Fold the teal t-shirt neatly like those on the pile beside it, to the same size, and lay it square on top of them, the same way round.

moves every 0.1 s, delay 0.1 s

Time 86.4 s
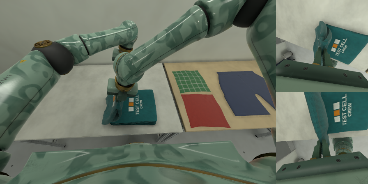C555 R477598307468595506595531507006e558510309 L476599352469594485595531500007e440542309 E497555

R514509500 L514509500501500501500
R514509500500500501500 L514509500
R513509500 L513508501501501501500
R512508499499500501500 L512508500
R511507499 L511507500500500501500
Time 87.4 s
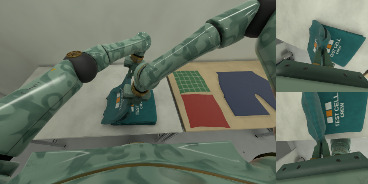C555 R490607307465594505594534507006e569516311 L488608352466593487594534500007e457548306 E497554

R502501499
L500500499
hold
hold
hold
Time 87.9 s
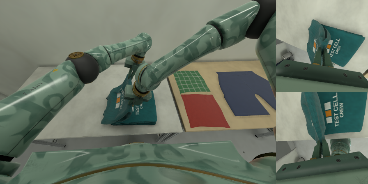C555 R490607307465594505594534507006e570517311 L489609352467593487594534500007e459549306 E497554

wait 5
R500499500
Re501501499 L500498500e499503502
Re502502498 Le497504503
Re502502498 Le496504503
Re503503498 L500498499e496504503
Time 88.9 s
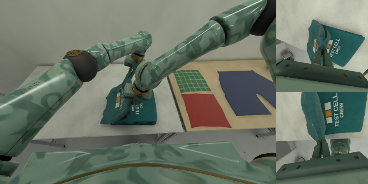C555 R490604307465594505594534507006e571514310 L489606352467593487594534500007e458547306 E497555

Re503504498 Le495506504
Re504505497 Le495507504
Re505506497 Le496507504
R500498500e505507497 Le496506504
Re505507497 Le496506504
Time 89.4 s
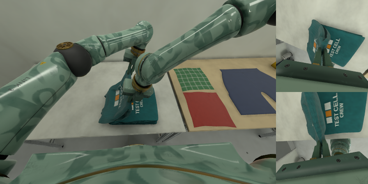C555 R491595305465594505594534507006e573508307 L489597350467593487594534500007e455541307 E497554

Re504507497 Le496506504
Re504508497 Le497505504
Re504509497 Le497505504
Re504510498 Le497506504
R500500500e504510498 Le498505504
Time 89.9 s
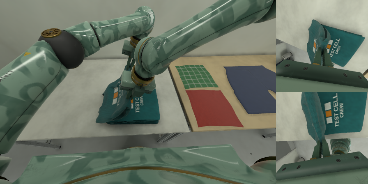C555 R491584302466594505594534507006e575501303 L489585348467593487594534500007e453533307 E497554

R499500500e504510498 Le498504503
Re504511498 L500500499e498505503
Re504510498 Le498505503
Re503508498 Le499504502
R500500499e502506499 L500500499e500502501
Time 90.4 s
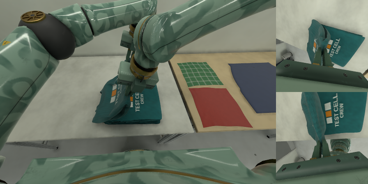C555 R491573299466594505594534507006e578496299 L489575344467593487594534501007e451526305 E497555

R500501499e501505500 Le500502501
Re501503500
hold
hold
hold
hold
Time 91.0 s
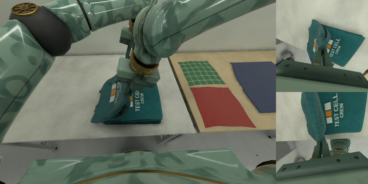C555 R491571298466594505594534507006e578495297 L489572343466593487594534501007e451524305 E497554

hold
R498500500 L499500500 B500499500
R497500499 L497500499 B500497500
R496499499 L495500499 B500495500
R494499499 L494499499 B500494500
R493500499 L493499499 B500493500
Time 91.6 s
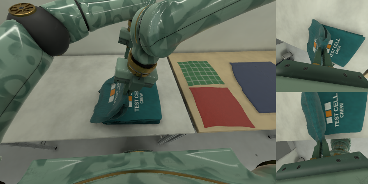C555 R489571298466594505594534507006e577495298 L487572343466593487594534500007e449524305 E497554

R491500499 L491499499 B500491500
R490499499 L490500499 B500490500
R489499500 L490500499 B500489500
R487500499 L487499499 B500488501
R487500499 L486499499 B500487501
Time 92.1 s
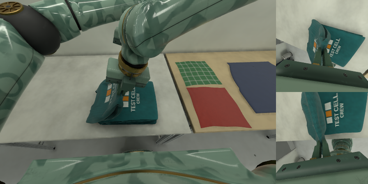C555 R483571298466594505594534507006e571494298 L482572343467593487594534500007e443523305 E497554

R486500499 L486500498 B500486500
R486499499 L486500498 B500485500
R485499499 L484499499 B500484500
R484500499 L484499499 B500484500
R483500498 L484499498 B500484501
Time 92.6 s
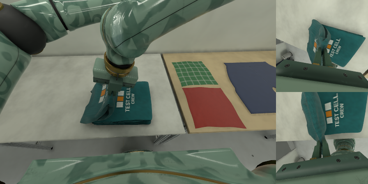C555 R475571298466594505594534507006e563494299 L474572343467593487594534500007e434523305 E497554

R484499498 L484499498 B500484501
R484499499 L484499499 B500484500
R485499499 L485500499 B500484500
R485499499 L485500499 B500484500
R485500499 L484499498 B500485500
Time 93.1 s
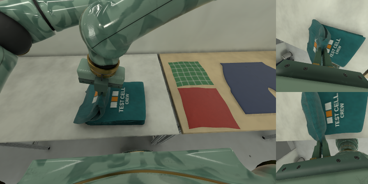C555 R466571297466594505594534507006e554495299 L465572342467593487594534501007e426523304 E497554

R486500499 L486499498 B500486500
R487499499 L487499499 B500487500
R488499499 L488500499 B500488501
R489499499 L489500499 B500489501
R490500499 L490499499 B500490500
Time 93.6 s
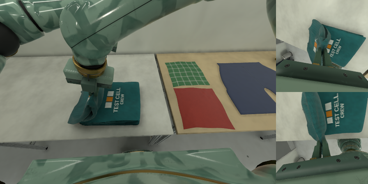C555 R459571297466594504594534507006e547496299 L457572342467593487594534500007e420523303 E497554

R492500499 L492499499 B500491500
R493500499 L493499499 B500493500
R495499500 L495500499 B500495500
R496499499 L496500499 B500496500
R498499499 L498499499
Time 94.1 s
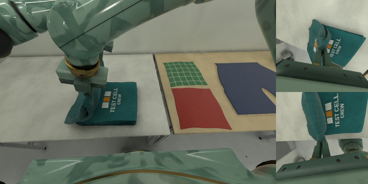C555 R455571297466594504594534507006e543497299 L453572342467593487594534500007e416523302 E497554

hold
hold
hold
hold
hold
R502501499 L502501499
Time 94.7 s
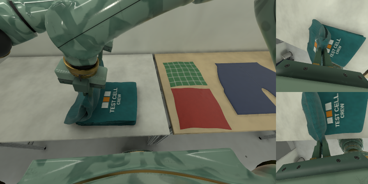C555 R455571297465594504594534507006e543497299 L453572342467593487594534500007e416523302 E497554

R504502499 L505502500
R507504500 L508503500e506497501
R510505500499500501500 L510505500501500501500e509495502
R511507500 L511507500e509501503
R513508500 L512508501501500501500
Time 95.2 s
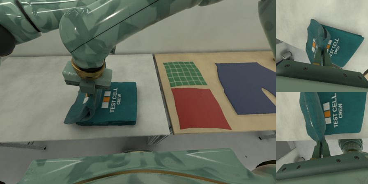C555 R458573297465593504593535507006e546498300 L457574342466593488594535501007e419522302 E497554

R514510501500500501500 L514510501501501501500
R515511500 L516511500502500501500
R516512500499500501500 L517512500502500501500
R516512500 L515512501
R515513500499500501500 L515512501501500501500
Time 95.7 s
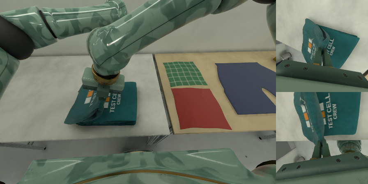C555 R466579297463593503593537506006e553499302 L465580342464593490593536501007e425526305 E497554

R514513500 L515513501501500501500
R515513500 L515513501501500501500
R514513500499500501500 L514513500502501501500
R514514500 L514514500502501501500
R513514501500500501500 L514514501501500501500
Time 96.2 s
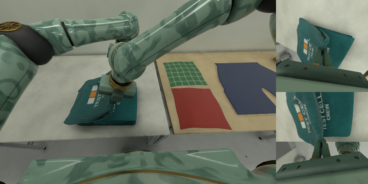C555 R474587298461592502592538506006e559503304 L473588343462592492592538501007e433531306 E497554

R513515501500500501500 L513514501501500501500
R513515500499500501500 L513514501502500501500
R512515500 L513515500502500501500
R512515500499500500500 L513515500
R512516500 L512516501502500500500
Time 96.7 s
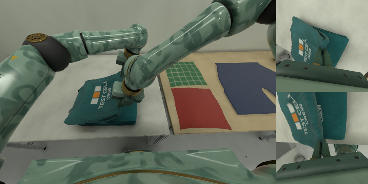C555 R481595299460592501592540506006e565508306 L480597344460592494592540503007e441537307 E497554

R512517500499500500500 L512516501
R511517500499500501500 L511517500502500501500
R510517500 L510517501502500501500
R509517500499500500500 L510517500
R509516500 L509516500501500500500
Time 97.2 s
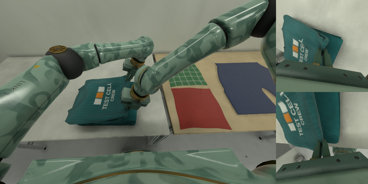C555 R487605299459591499591541505006e570515308 L486606344459591496591541504007e448544306 E497554

R508515500 L508516500
R506514499 L507514500501500500500
R505513499499500500500 L506512500
R504510500 L504510500
R503507500 L503507500
